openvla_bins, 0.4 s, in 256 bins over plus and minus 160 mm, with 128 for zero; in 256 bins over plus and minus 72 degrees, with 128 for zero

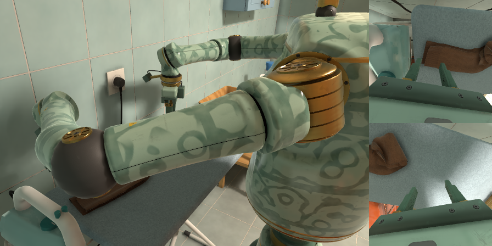R -47 -20 970, -2 89 45, 9 -45 89, 70. L -272 154 717, 3 86 51, 68 -39 61, 46. Base. Camera 1416, 3 -90 -44

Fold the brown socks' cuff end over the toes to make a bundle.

150 114 153 128 128 128 163 126 166 146 130 126 125 107 128 128 128
